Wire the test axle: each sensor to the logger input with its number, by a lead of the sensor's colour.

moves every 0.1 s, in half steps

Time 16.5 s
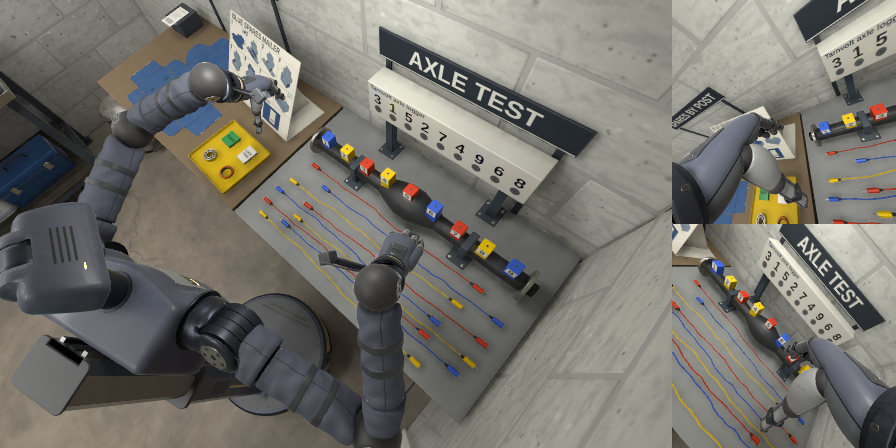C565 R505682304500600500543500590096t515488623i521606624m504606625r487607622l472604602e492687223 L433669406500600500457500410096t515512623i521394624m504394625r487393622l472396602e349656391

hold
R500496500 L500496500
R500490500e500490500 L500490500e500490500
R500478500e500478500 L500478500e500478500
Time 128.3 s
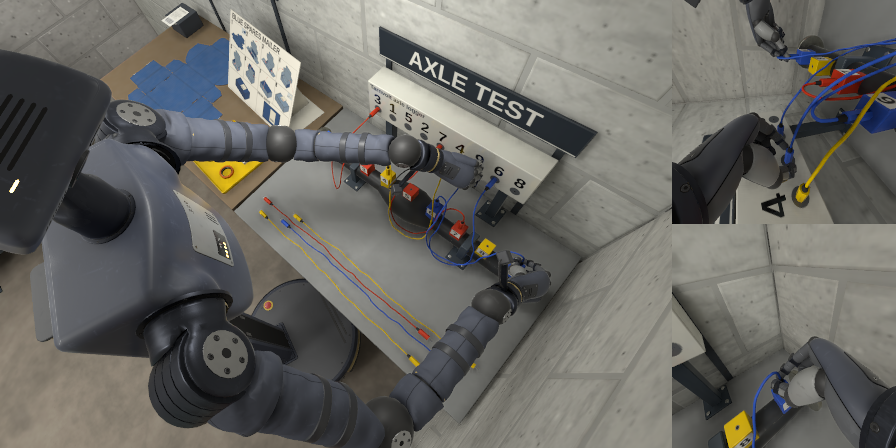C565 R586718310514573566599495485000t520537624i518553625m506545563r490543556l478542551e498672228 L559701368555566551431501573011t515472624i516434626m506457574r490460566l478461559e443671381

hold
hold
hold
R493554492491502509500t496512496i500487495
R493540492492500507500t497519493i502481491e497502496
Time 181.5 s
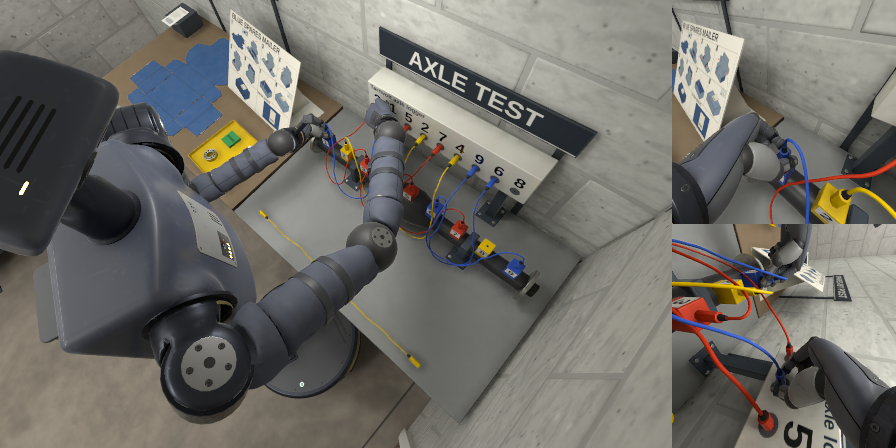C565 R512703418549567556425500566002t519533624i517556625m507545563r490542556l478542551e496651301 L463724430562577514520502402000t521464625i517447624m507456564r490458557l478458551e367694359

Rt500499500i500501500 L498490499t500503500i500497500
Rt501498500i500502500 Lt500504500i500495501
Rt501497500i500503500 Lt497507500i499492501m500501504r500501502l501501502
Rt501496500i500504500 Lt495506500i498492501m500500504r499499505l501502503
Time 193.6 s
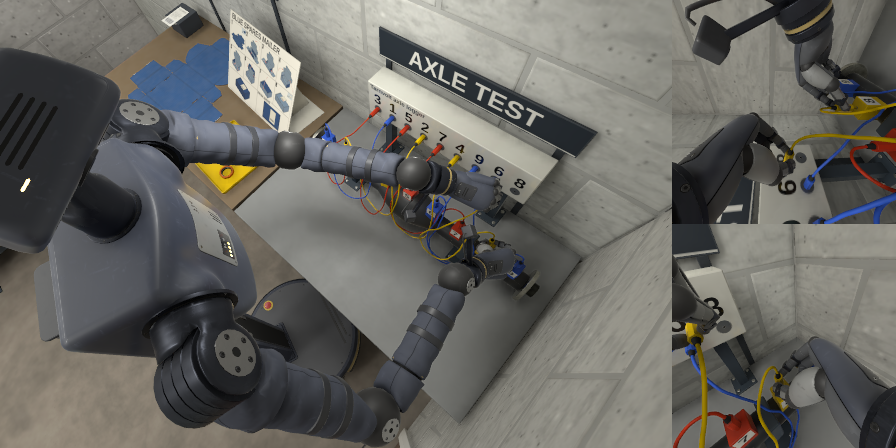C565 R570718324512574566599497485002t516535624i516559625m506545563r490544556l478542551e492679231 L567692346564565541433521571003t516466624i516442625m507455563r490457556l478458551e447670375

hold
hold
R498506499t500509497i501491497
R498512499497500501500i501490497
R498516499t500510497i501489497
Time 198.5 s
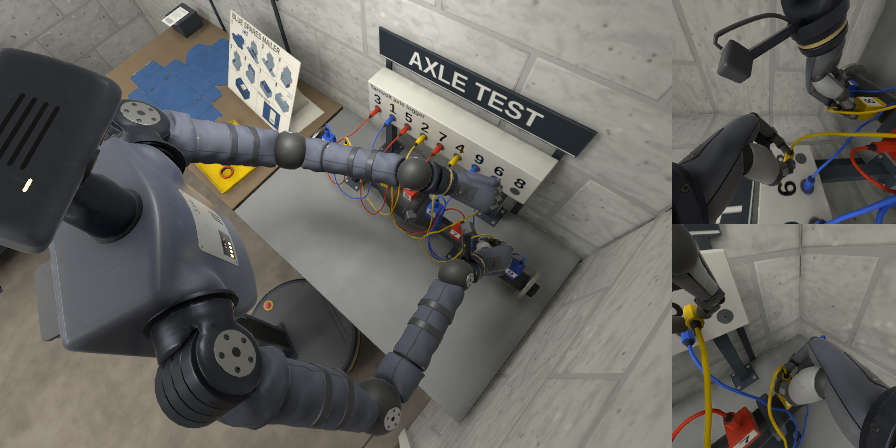C565 R571722327511576564599497486000t517536624i516556625m507544569r490541561l479540555e492679235 L567692346564565541433521571003t516466624i516442625m507455563r490457556l478458551e447670375

R498498499t497490500 L497500501
Rt499496500m499500504r500500502 L502502501
R501500503500498500500m499501502r500500502l500500501 L515506492
R500498500t500501501i499500501r500500501 L529512484e526480482
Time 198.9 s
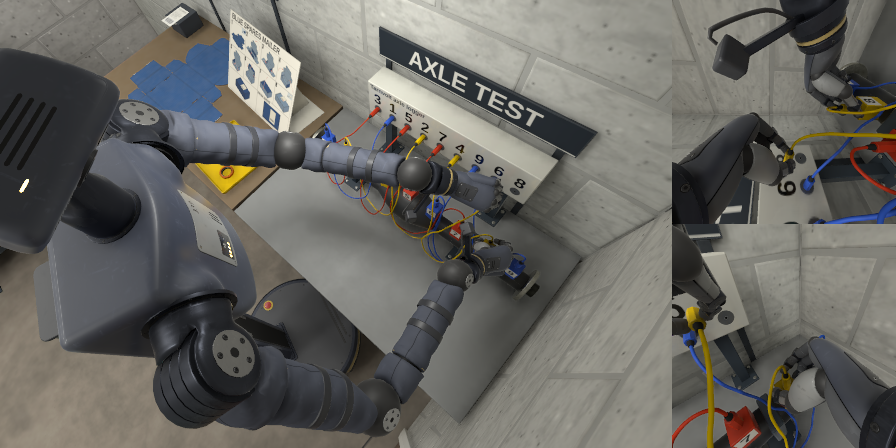C565 R570722327511575565599497486013t515527624i515566625m506543575r490540565l479539559e493679235 L568692346564565541433521571003t516466624i516442625m507455563r490457556l478458551e448669374

R498486490t500501500 L539528482e535468480
R497468480498500499500i500499500 L541542490e539464478
R495446479495498497500 L532544499t500491497i501508497e531470480
R492432482490496497500 L518538505t500489496i501510496e518480487
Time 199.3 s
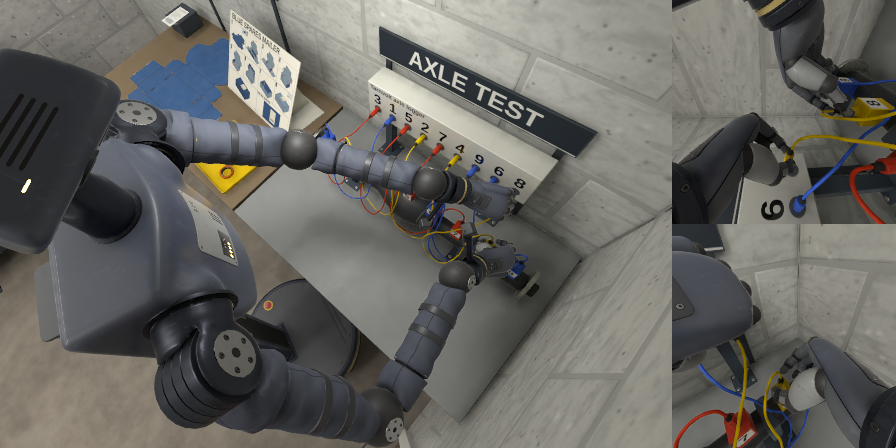C565 R570716324511576563599496487012t515528624i515566625m506544575r490540566l479539560e494677230 L576700344564565541433521571002t515466624i516442625m507455563r490457556l478458551e456662369

R484426480484492496500m500500499 L505522507t501487496i502512496e507490495
R476434473477488492500 Lt501492498i501507498e502498501
R467462464473486490500
R462490457472484489500 L498500499
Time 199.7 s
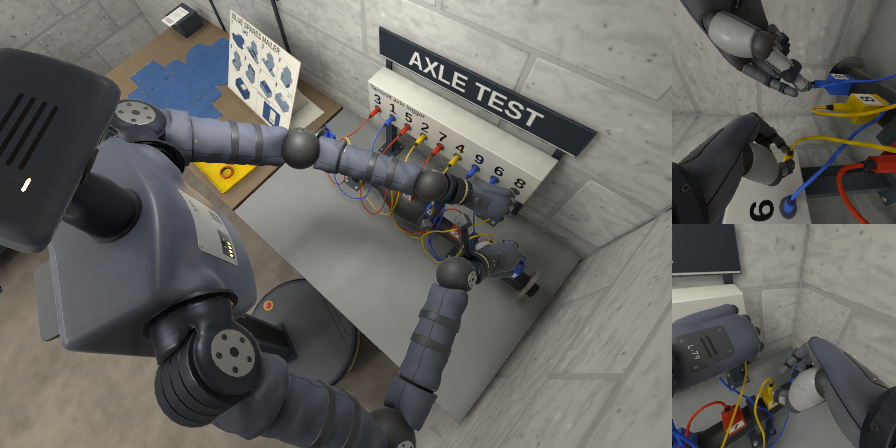C565 R565703318512585552599489495012t515528624i515566625m506544575r490540566l479539560e497671222 L577703345564565541433521571002t515466624i516442625m507455563r490457556l478458551e457661369

R461508454469484490500
R459516453469484490500
R458522455470484488500
R458522455470484488500
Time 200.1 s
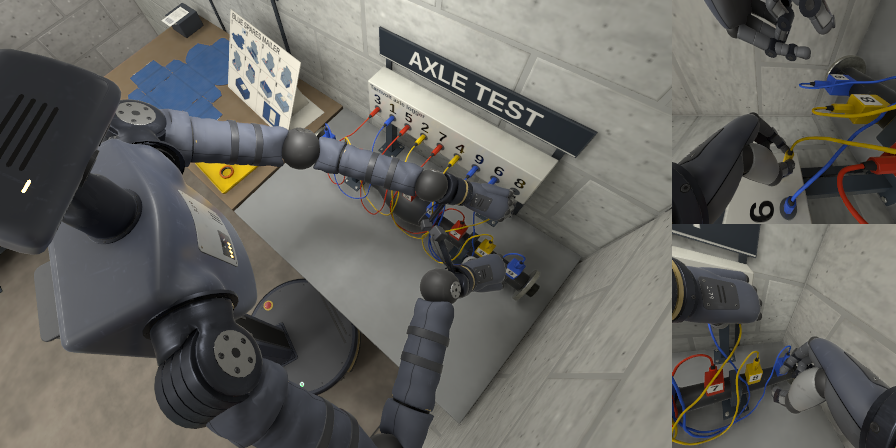C565 R557706307514593533598482510012t515528624i515566625m506544575r490540566l479539560e496667213 L577703344564565541433521571002t515466624i516442625m507455563r490457556l478458551e457661369

R459524453469486490500
R461522454471486491500e493478467
R464520461473486490500e494480469
R469518465477488492500
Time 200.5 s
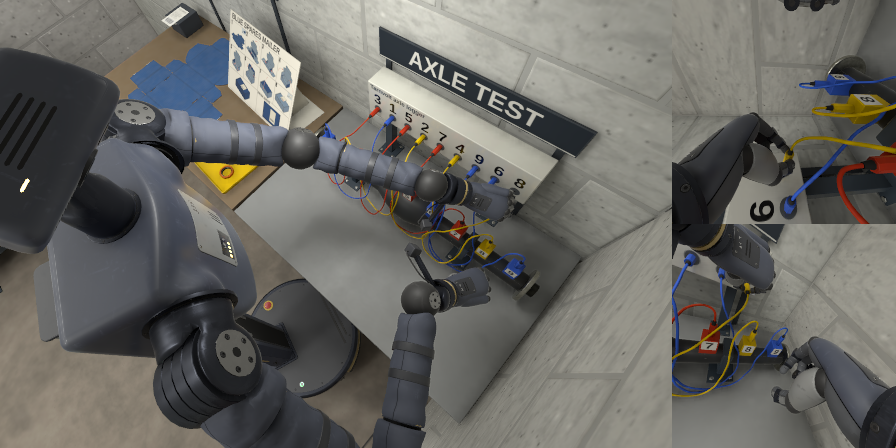C565 R549711297519597515594478525012t515528624i515566625m506544575r490540566l479539560e494663206 L577703344564565541433521571002t515466624i516442625m507455563r490457556l478458551e457661369

R474516472482492495500
R481510481487494495500
R490506490
hold
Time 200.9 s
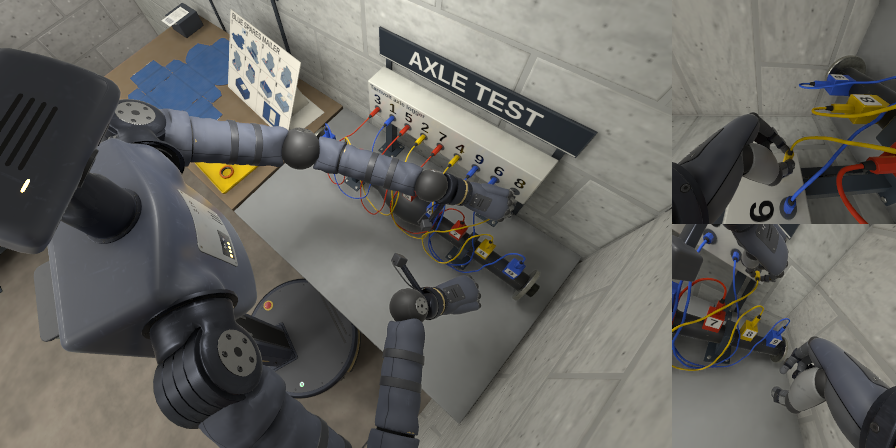C565 R545713292522597506592478531012t515528624i515566625m506544575r490540566l479539560e492662203 L577703344564565541433521571002t515466624i516442625m507455563r490457556l478458551e457661369

hold
L503496504495498504500
L505492507491498509500e514472512
L505492507e516470513
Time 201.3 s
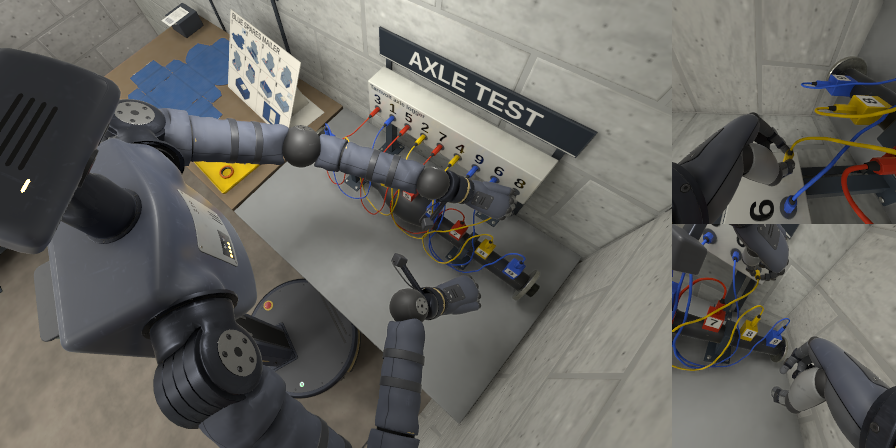C565 R545713292522597506592478531012t515528624i515566625m506544575r490540566l479539560e492662203 L577702345562568539432521570002t515466624i516442625m507455563r490457556l478458551e458659370

R500500500 L505496507e510480507
L504500505499500502500e508488502
L504500505e508488502
L504498505e506488501
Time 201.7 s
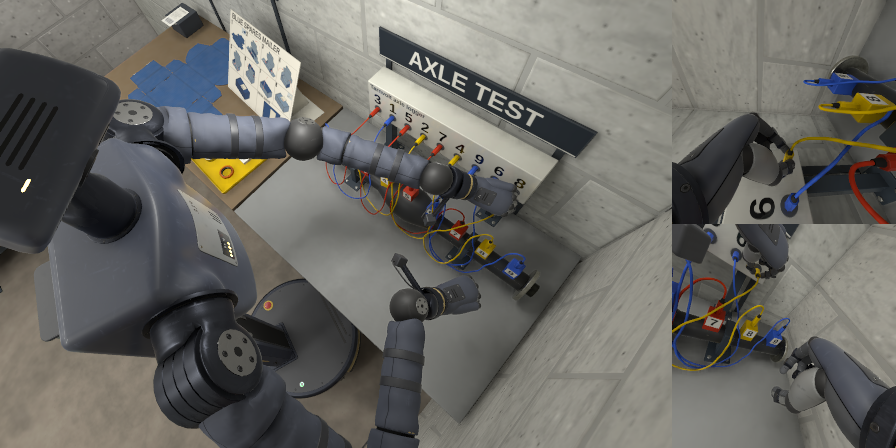C565 R545714292522597506592478531012t515528624i515566625m506544575r490540566l479539560e492662203 L578702346561569539432521570002t515466624i516442625m507455563r490457556l478458551e460655371

L503500504e506490501
L503500504e504494502
Le502498501
Lt502491497i501508497
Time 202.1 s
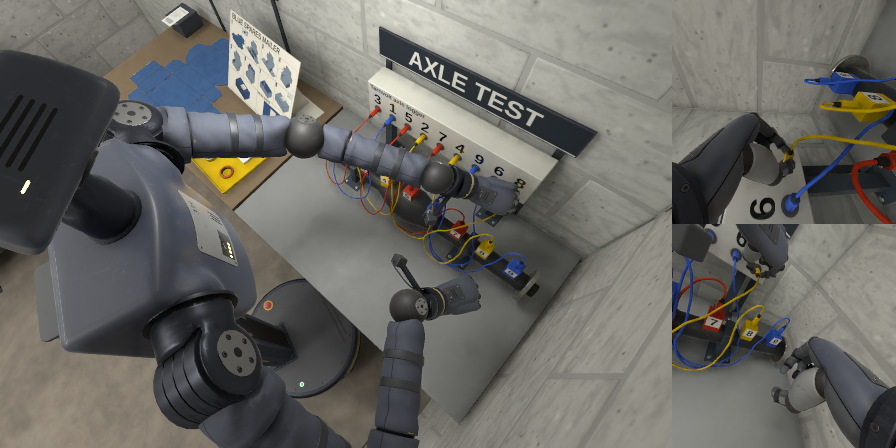C565 R545713292522597506592478531012t515528624i515566625m506544575r490540566l479539560e492662203 L579702347561569539432521570002t515466624i516442625m507455563r490457556l478458551e461654371

Lt502489497i502510497
Lt502485495i502514495
L501500507t502482494i503517494
L502502513500498500500t502480493i504519492e503490504
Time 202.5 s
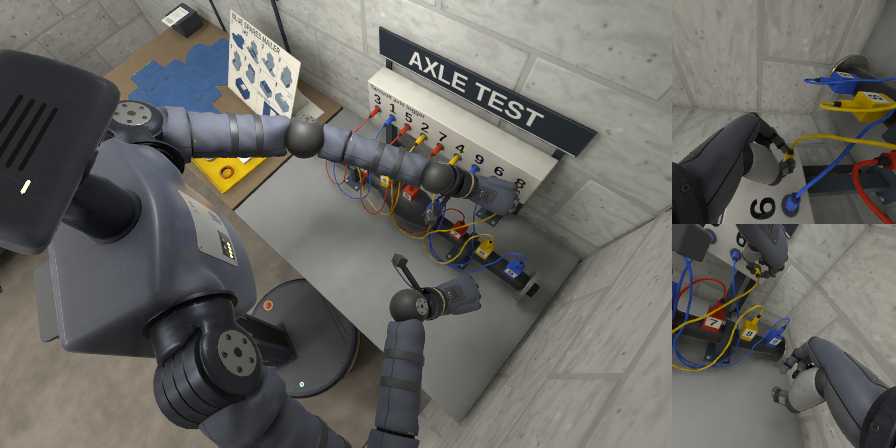C565 R545713292522597506592478531012t515528624i515566625m506544575r490540566l479539560e492662203 L579702347561569539432521570002t516466624i516442625m507455563r490457556l478458551e461654371

L506502514t502479492i504520491e506486501
L508502515e507486499
L507502513i497520491e504492500
Le503494499
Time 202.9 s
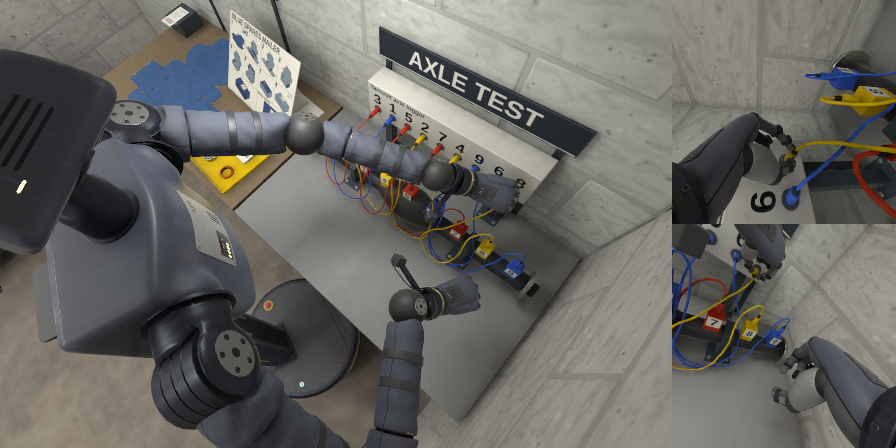C565 R544713292522597506592477531012t515528624i515566625m506544575r490540566l479539560e492662203 L579702349560569539431521569000t517465624i527444625m507455563r490457556l478458551e461652372

Lt502480492i493520490
hold
Lt504480492i495521490
Li498520491
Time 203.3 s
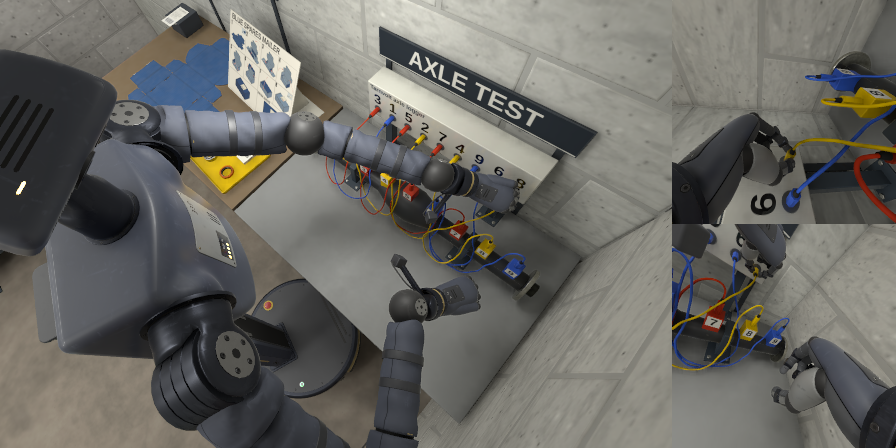C565 R544713292522597506592478531012t515528624i515566625m506544575r490540566l479539560e492662203 L579701348561569539431521569001t515465624i519443625m507455563r490457556l478458551e461651372

hold
hold
Lt503479492i491522488
Lt502484494i489518491
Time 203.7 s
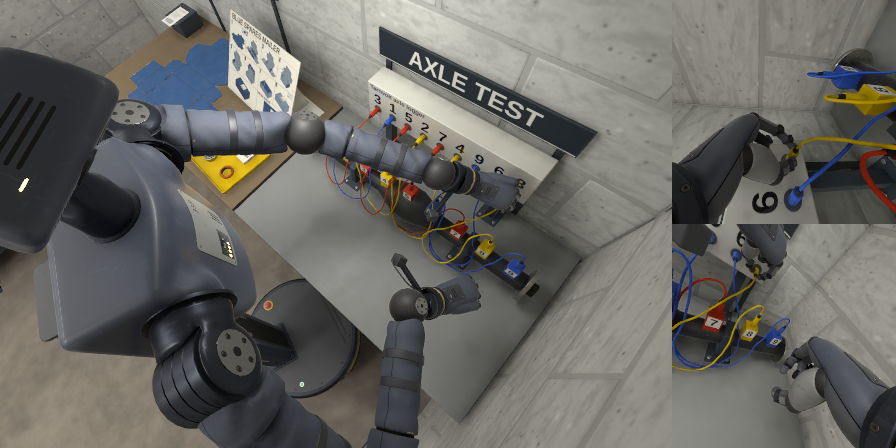C565 R545713292522597506592478531012t515528624i515566625m506544575r490540566l479539560e492662203 L580701349561569539431521569000t519465623i527443625m507455563r490457556l478458551e462651371

L496504500t501495499i496509497
L493502501t502500500i511501500e496500512
L489504494503500499500t502501499i514499500e495506509
L488506484505502496500t502502499i508498499e492512502
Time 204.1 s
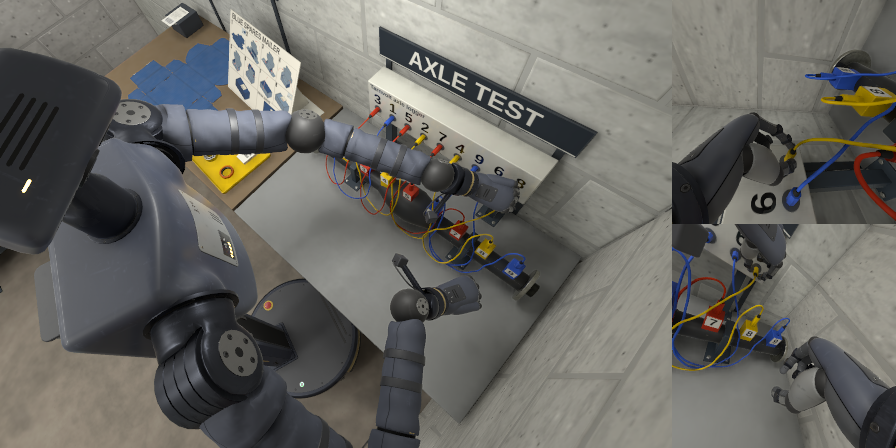C565 R545714292521597506592478531012t515528624i515566625m506544575r490540566l479539560e492662203 L579702348561569540431521570003t518467624i529442626m507455563r490457556l478458551e461652373

L487506477506502494500e492516498
L491502479506502494500t499502501i497496501m500501503r500502502l500501502e493514496
L494504486505502496500t497501501i490496501m500501507r500501504l500501503e495510497
Lt497501501i490497501m500501508r500503504l501502506
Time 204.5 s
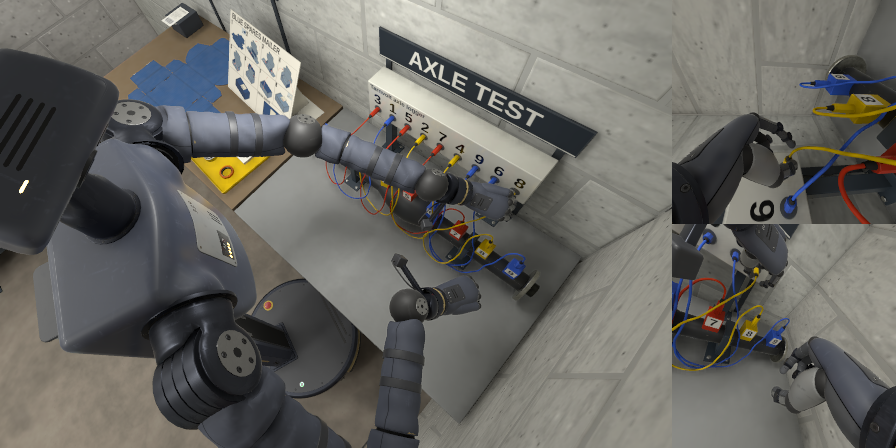C565 R545713292522597506592478531012t515528624i515566625m506544575r490540566l479539560e492662203 L577702344564565541433521571007t518469624i527438626m507456566r490458558l478459552e459655372

Li491499500m499500506r500501505
Lt499500500i495499500m499500505l500500503
Lt499495500i495504500r500500505l500500503
L498500499i497505500
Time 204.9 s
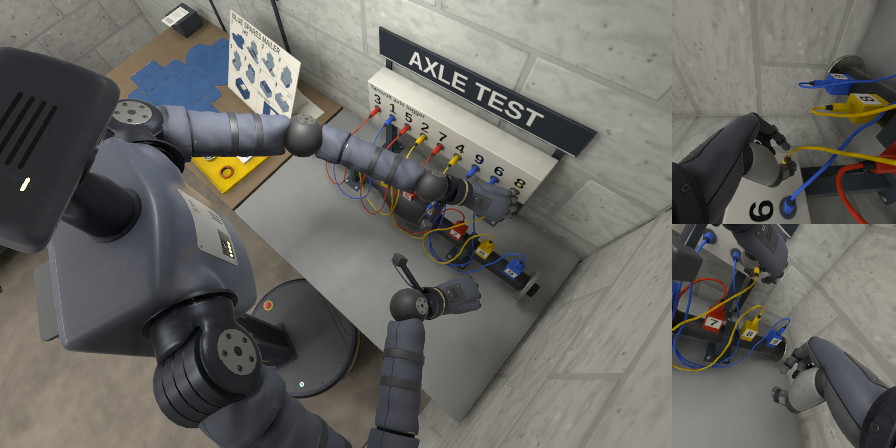C565 R545713292522597506592478531012t515528624i515566625m506544575r490540566l479539560e492662203 L577703345564565541433521571007t516469624i517437626m506457573r490459563l478460558e459655372

L498502499t499495500i498506500
Lt499501500i500507500e504492505
L501500503i501507500
L505496507500498500500t500498500i501505499
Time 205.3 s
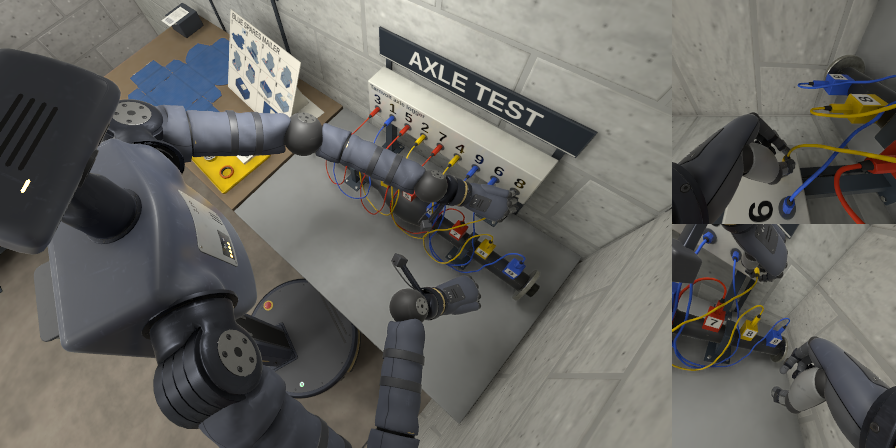C565 R545714292522597506592478531012t515528624i515566625m506544575r490540566l479539560e492662203 L577703344564564541433521572001t515467625i516445626m506457574r490460566l479461559e460654373

L510496512t500492498i501506497m500500499r500500499
L512496520t500489497i501506497m500500497r500500497l500500497
L515500531502496501500
L518504539t498492498m501500497r500500497
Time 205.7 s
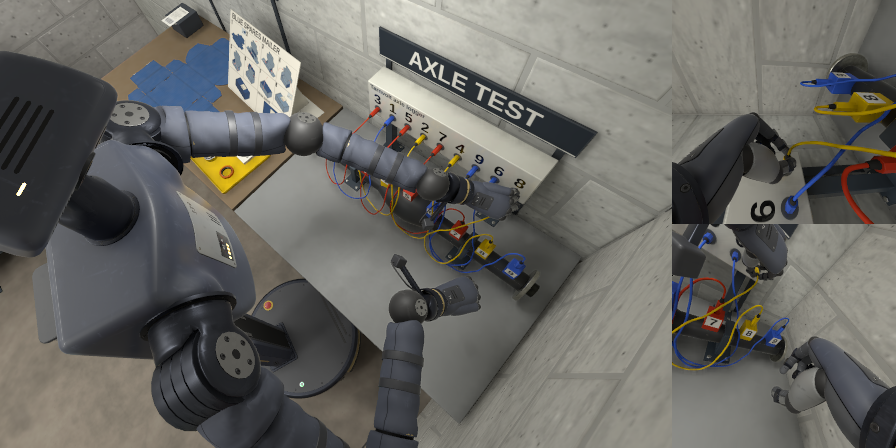C565 R544713291522597506592477531012t515528624i515566625m506544575r490540566l479539560e492662203 L578702345564565541433521571000t518465624i517445626m506457571r491460563l478461557e461652372

L519506549t497493498m501500497r500500497l501499498
L521508559504494502500t497493498i501508497m500500497
R504502509 L523510562r499499498l500499498
L528514571504492500500t497492498
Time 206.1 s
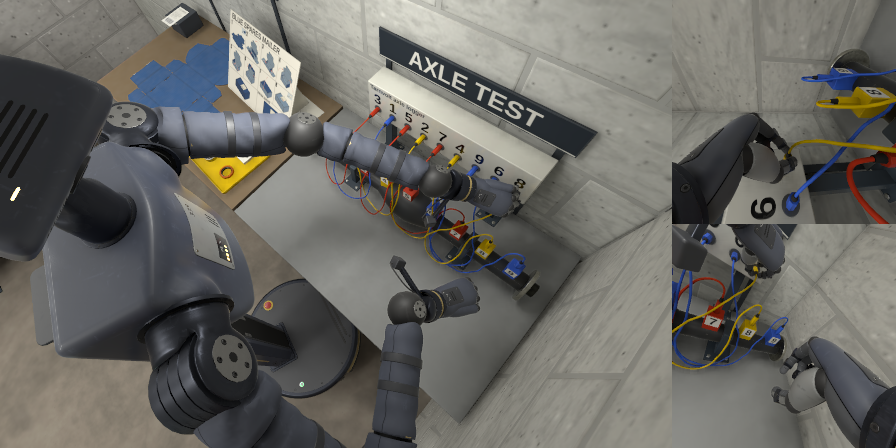C565 R544713291522597506592477531012t515528624i515566625m506544575r490540566l479539560e492662203 L579702349563565543432520570001t519464624i516440627m506457568r490459560l479460555e462650371

L523514562i501515496m500499499
L509510543502494501500t501495499i502518495m500499498r500499499l500500499
Lt499491497i502517494m500500497r500499498l500500498
Lt499491497i502519494m500500497r500499498l500499498
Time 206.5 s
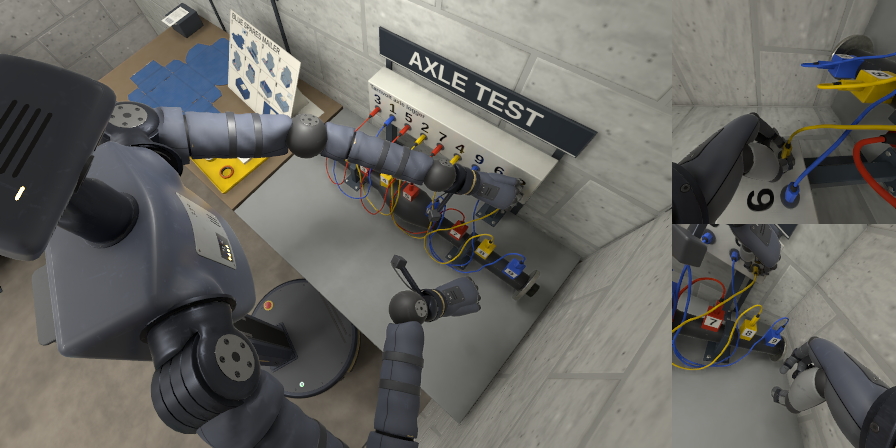C565 R544713291522597506592477531012t515528624i515566625m506544575r490540566l479539560e492662203 L582703352563565543432520570000t517462624i517438627m506456566r490458559l478459553e463650369

Lr500499498
L505508541
L504506531502496501500m500499499r500499499l501500499
R503502504 L502504517
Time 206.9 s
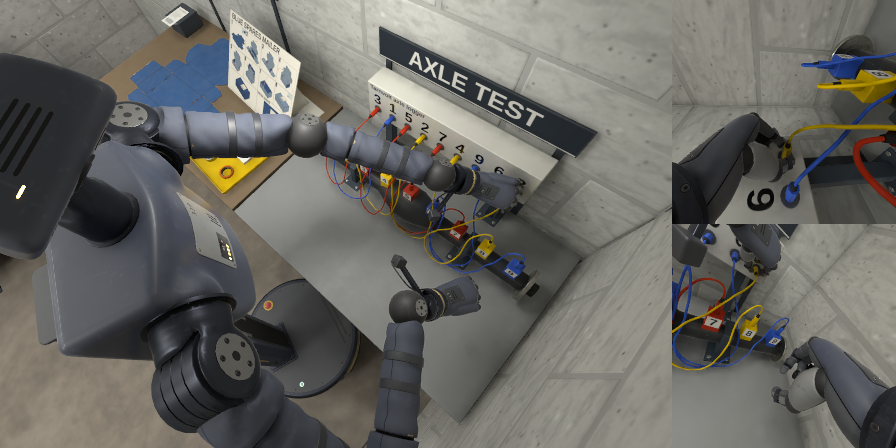C565 R544713291522597506592477531012t515528624i515566625m506544575r490540566l479539560e492662203 L582703352563565543432520570000t517461624i517438627m506455564r490457557l478458552e463650369

L499500506500498500500
L496498498500500500500t500493498i501514496
L496496498500500500500t500497499i500505499
L496496498t501500500i501499500
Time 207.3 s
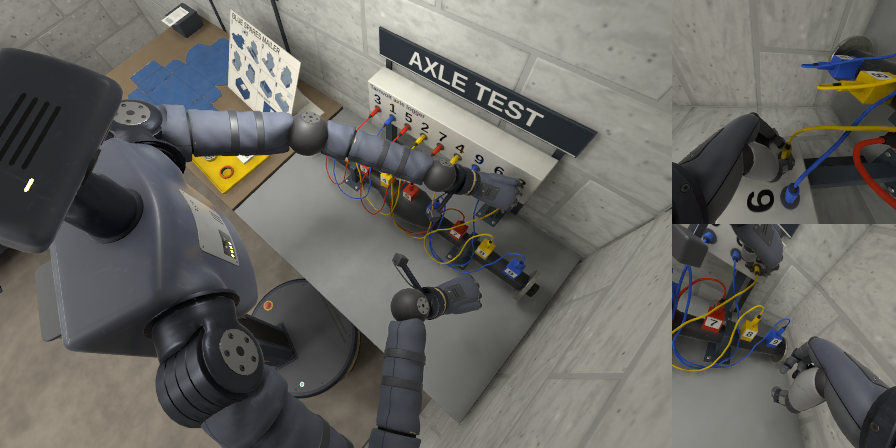C565 R545714292521597506592478531012t515528624i515566625m506544575r490540566l479539560e493662203 L582703351563565543432520570001t516462624i516438627m506455563r490457557l478458551e463650370

Lt501502500i501498500
L497498496t500503500i500497500
R498500499 Lt500504499i500497499
Lt499508500i499494498m500502504r500502503l500501501
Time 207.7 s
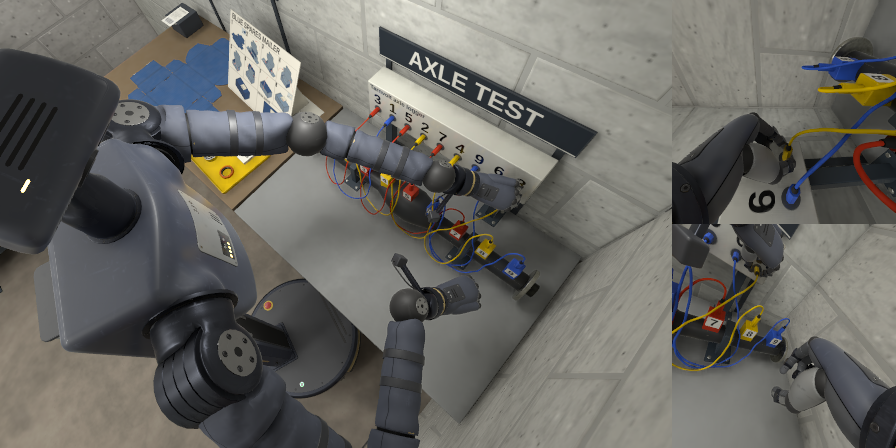C565 R545713292522597506592478531012t515528624i515566625m506544575r490540566l479539560e492662203 L581702351563565543432520570005t517466624i517435627m506455563r490457557l478458551e463650370

R500500500 Li499497498m500501504r500501503l500502505
L499500502t499504501i499500499m500500506r500502507l500501504
R501500503 L498500504i499502500m500500506l500501503
Lm500500506r500501505l501502503
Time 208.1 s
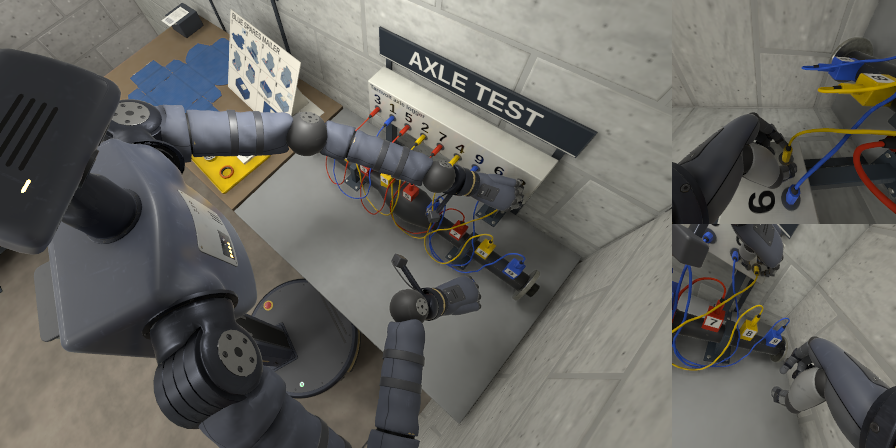C565 R545713292522597506592478531012t515528624i515566625m506544575r490540566l479539560e492662203 L581702351563565543432520570012t516472625i516433626m506456570r490459563l478460555e463650370

L501500503t499500500m500501503r500500502l501501503
L501498503m500500502r500500502
L491486495l500500501
L478470486l500500501
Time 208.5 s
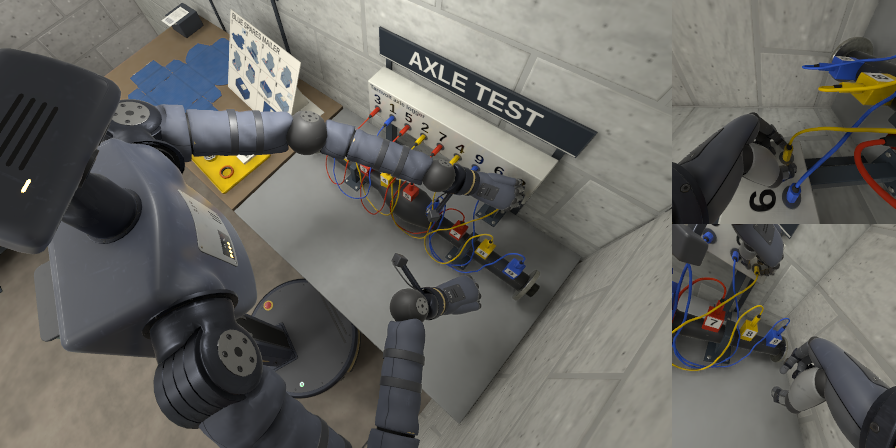C565 R545714292522597506592478531012t515528624i515566625m506544575r490540566l479539560e492662203 L581702351563565543432520570012t515472625i515433626m506457574r490460566l479461558e462650372

L468450476
L460434469e490480553
L441432471
L419442477
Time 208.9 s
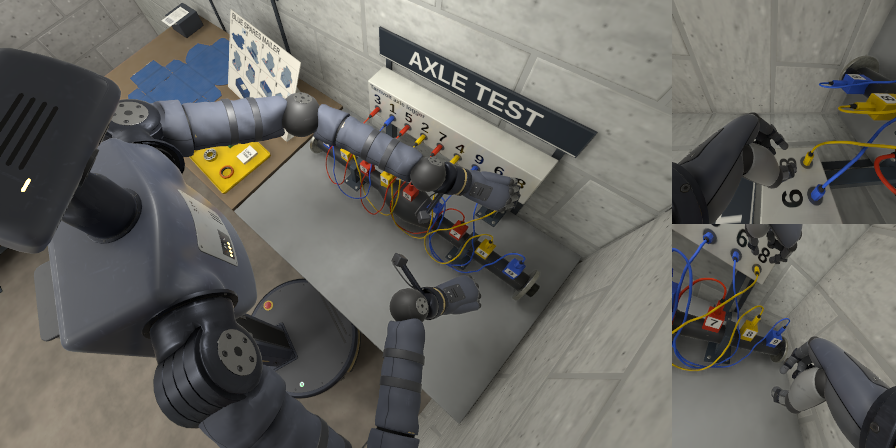C565 R545714292522597506592478531012t515528624i515566625m506544575r490540566l479539560e492662203 L572689345563565543432520570012t515472625i515433626m506456574r490460566l479461559e459648383

L403458491
L394476502
L399488507e447510560
L412494507
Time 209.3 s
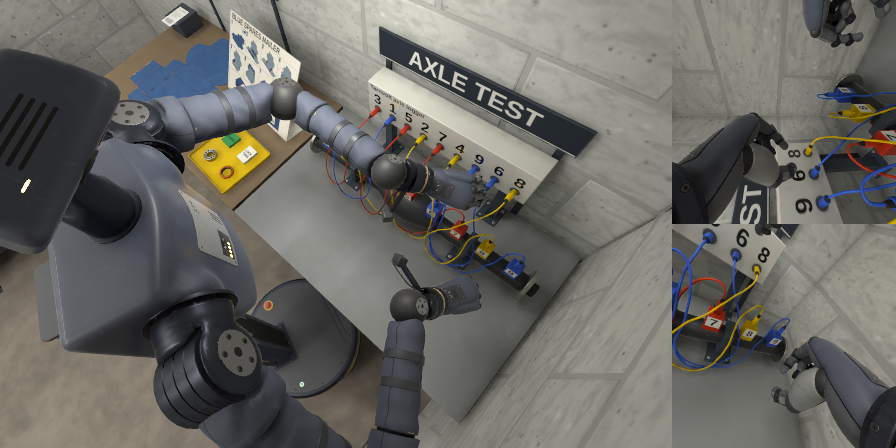C565 R545713292522597506592478531012t515528624i515566625m506544575r490540566l479539560e492662203 L551682344563565542432521570012t515472625i515433626m506456574r490460566l479461559e448650398

L433496507
L451500503
L475500500
hold
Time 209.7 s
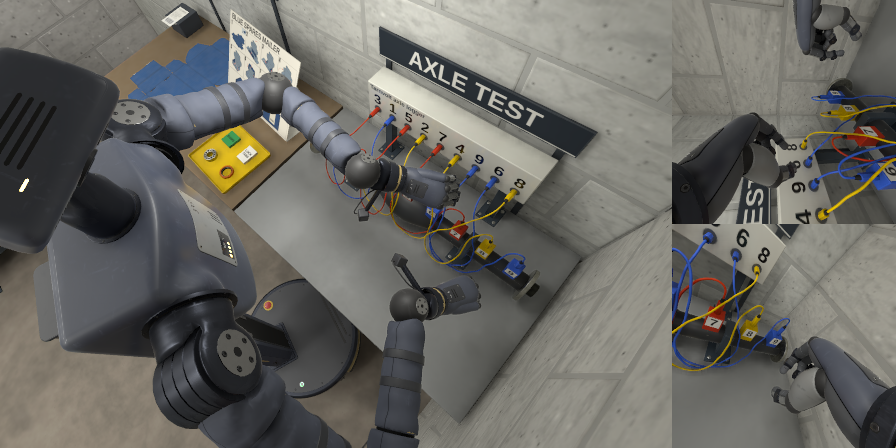C565 R545714292522597506592478531012t515528624i515566625m506544575r490540566l479539560e492662203 L540682345563565543432521570012t515472625i515433626m506456574r490460566l479461559e442651403

hold
hold
hold
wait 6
L497500501
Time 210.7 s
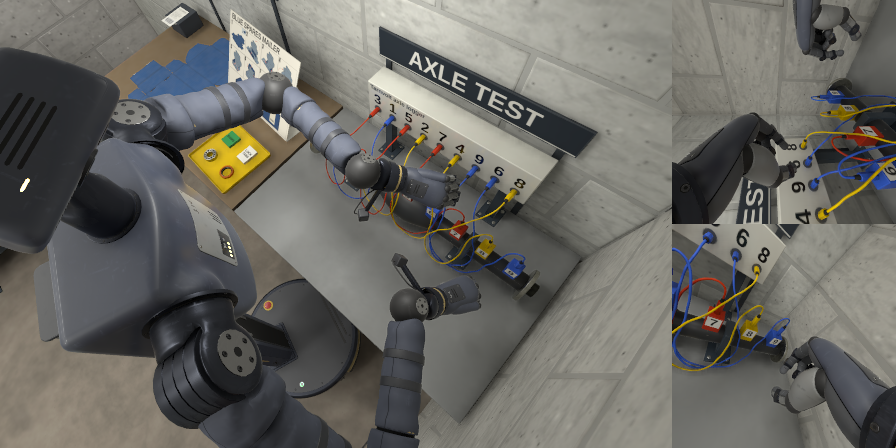C565 R545714292522597506592478531012t515528624i515566625m506544575r490540566l479539560e492662203 L540682345563565543432520570012t515472625i515433626m506456574r490460566l479461559e442651403

hold
hold
hold
hold
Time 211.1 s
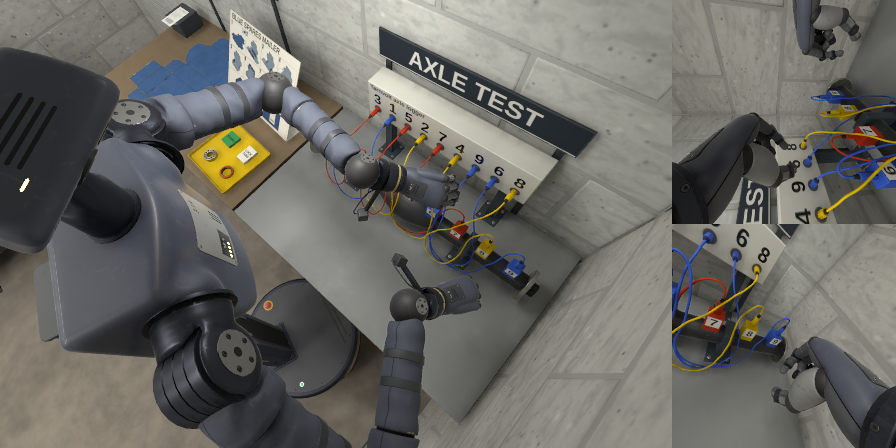C565 R545714292522597506592478531012t515528624i515566625m506544575r490540566l479539560e492662203 L540682345563565543432520570012t515472625i515433626m506456574r490460566l479461559e442651403

hold
L500500500
done
